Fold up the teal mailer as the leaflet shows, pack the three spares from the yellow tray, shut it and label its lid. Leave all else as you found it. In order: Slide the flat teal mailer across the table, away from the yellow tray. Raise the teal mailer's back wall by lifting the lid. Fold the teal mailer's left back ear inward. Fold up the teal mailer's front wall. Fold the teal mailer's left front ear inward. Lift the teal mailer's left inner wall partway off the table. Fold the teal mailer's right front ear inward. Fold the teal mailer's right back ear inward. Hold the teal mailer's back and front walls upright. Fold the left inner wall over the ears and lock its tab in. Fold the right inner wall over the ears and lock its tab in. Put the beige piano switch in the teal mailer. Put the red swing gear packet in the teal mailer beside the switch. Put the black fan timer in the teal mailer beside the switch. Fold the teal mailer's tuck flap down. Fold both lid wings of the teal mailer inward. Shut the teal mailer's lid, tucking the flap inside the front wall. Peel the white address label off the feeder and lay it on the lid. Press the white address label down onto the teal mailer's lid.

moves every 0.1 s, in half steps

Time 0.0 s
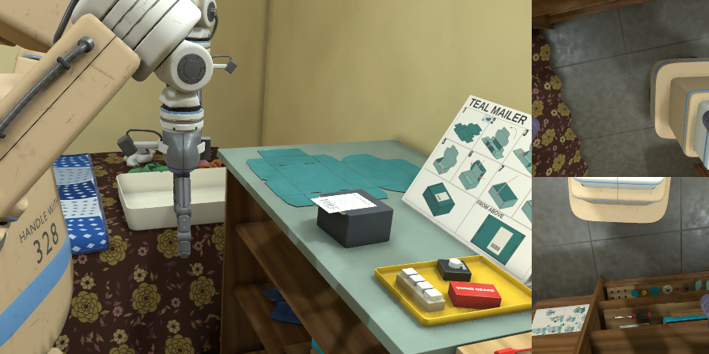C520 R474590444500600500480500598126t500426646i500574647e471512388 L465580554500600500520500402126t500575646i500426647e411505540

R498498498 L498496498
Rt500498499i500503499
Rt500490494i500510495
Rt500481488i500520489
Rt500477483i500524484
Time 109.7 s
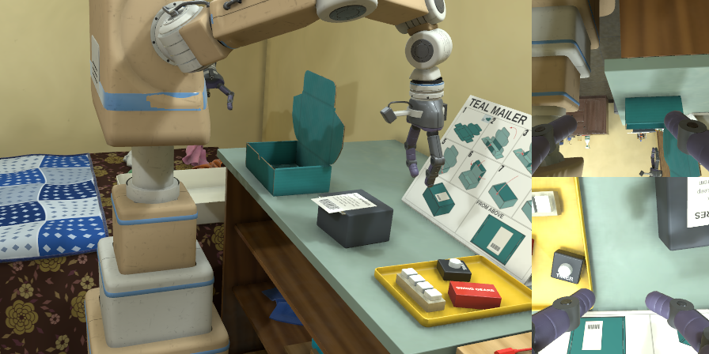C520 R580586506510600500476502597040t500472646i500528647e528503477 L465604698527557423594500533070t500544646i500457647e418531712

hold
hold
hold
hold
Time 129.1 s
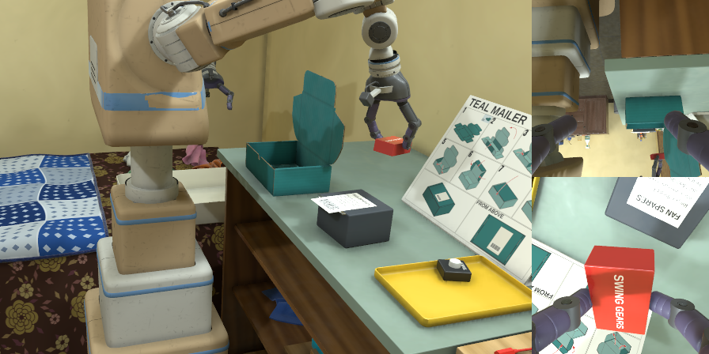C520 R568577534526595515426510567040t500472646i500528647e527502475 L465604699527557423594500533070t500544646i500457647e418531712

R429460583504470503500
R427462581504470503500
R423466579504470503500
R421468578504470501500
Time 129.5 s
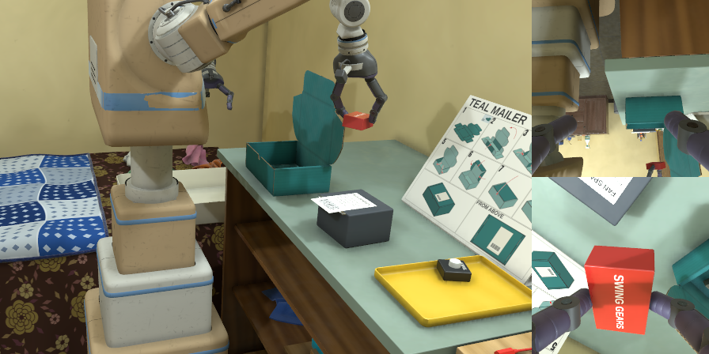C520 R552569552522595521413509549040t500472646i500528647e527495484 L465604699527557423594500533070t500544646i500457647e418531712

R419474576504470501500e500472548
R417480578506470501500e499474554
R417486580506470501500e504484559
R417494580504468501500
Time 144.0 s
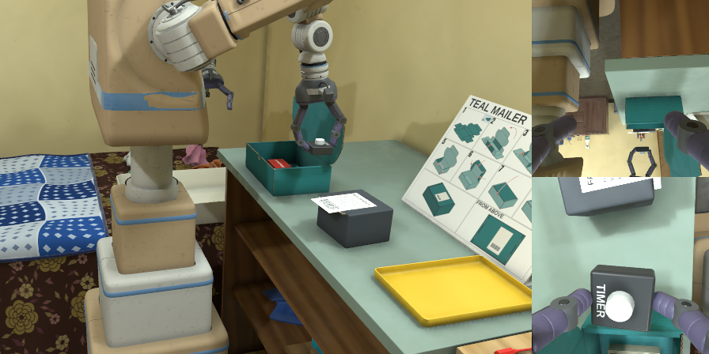C520 R533589560516599502404516477045t500470646i500531647e532496508 L465604699527557423594500533070t500544646i500457647e418531712

R443512595502490502500
R455520597502490500500
R467530601502490500500
R483536601502490500500e477532596
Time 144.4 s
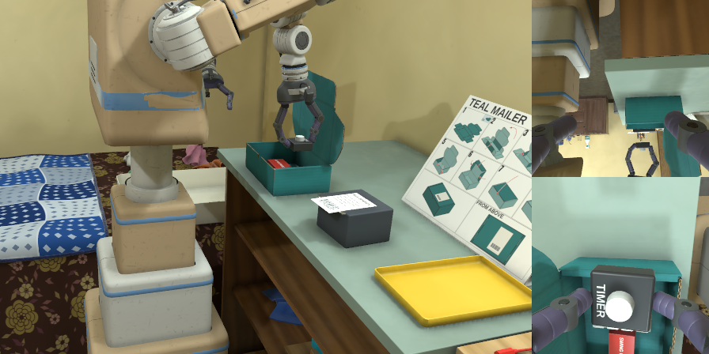C520 R525594582515599504406515470045t500470646i500531647e530500531 L465604699527557423594500533070t500544646i500457647e418531712

R496538594502492500500e473530585
R503522557504494499500e484522548
hold
hold
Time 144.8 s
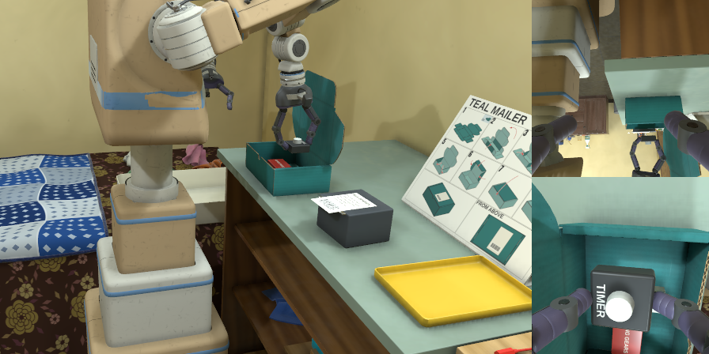C520 R525599593515599505407516467045t500470646i500531647e526504543 L465604699527557423594500533070t500544646i500457647e418531712

hold
hold
R498498498
R498514498
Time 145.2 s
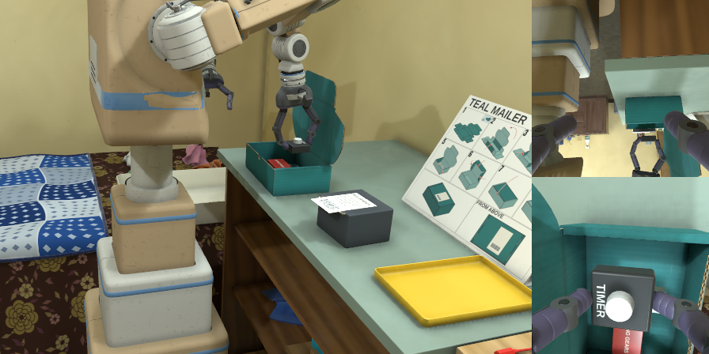C520 R525599593515599506407516467045t500470646i500531647e526504542 L465604699527557423594500533070t500544646i500457647e418531712

R498540498
R498560498
R498566498
R499562496
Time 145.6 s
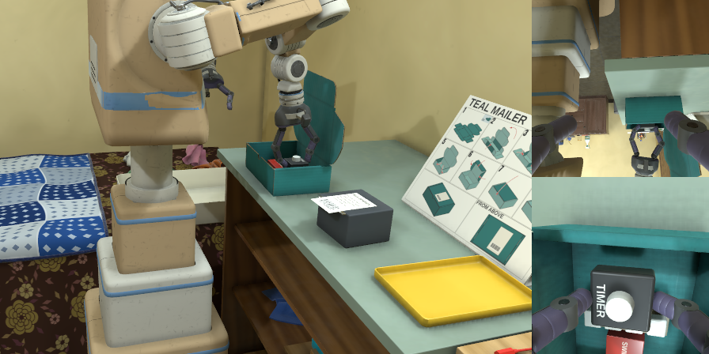C520 R525612593515599505407516467045t500470646i500531647e528512545 L465604699527557423594500533070t500544646i500457647e418531712

R499560496
R499548496
R496532497500500500500
R498518498
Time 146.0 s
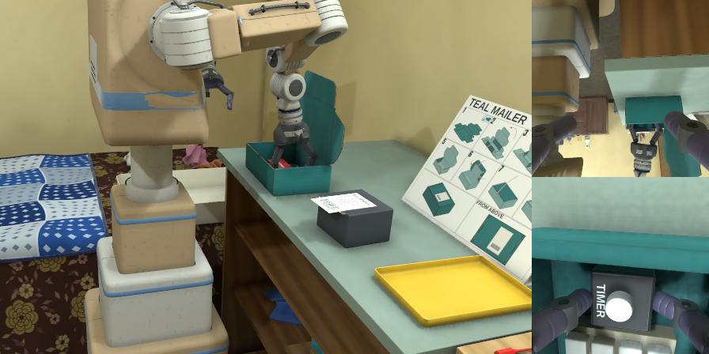C520 R525622593515599505407516467045t500470646i500531647e528520547 L465604699527557423594500533070t500544646i500457647e418531712

hold
hold
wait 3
R501496496
hold
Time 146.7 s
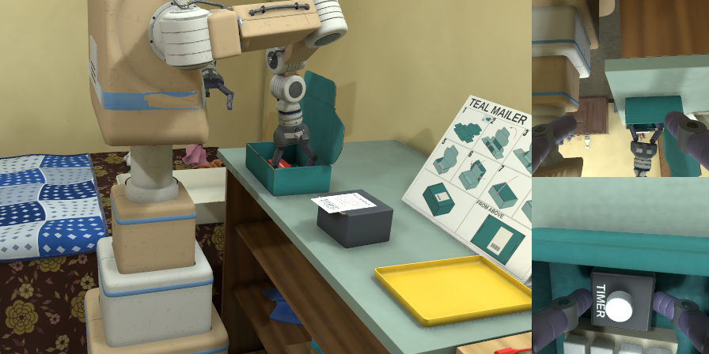C520 R525623593515599505407516467045t500470646i500531647e528521547 L465604699527557423594500533070t500544646i500457647e418531712

R499496496
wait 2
Rt500509498i500486497
Rt500503499i500495499
Rt500499500i500501500
Rt500497500i500503500
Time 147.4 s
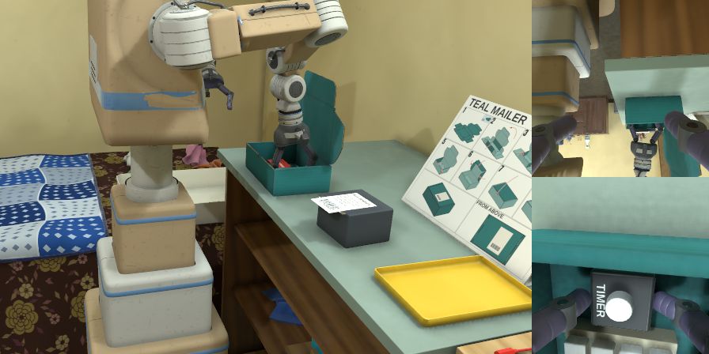C520 R525622593515599505407516467048t500468646i500533647e528521547 L465604699527557423594500533070t500544646i500457647e418531712

Rt500495500i500505500
Rt500493500i500507500
Ri500504500
hold
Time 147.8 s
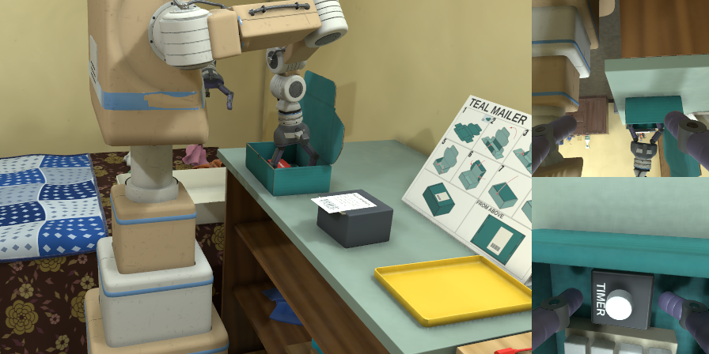C520 R525622593515599505407516467060t500461646i500538647e528521547 L465604699527557423594500533070t500544646i500457647e418531712

R498496498
R498482498
R498464498
R501446496
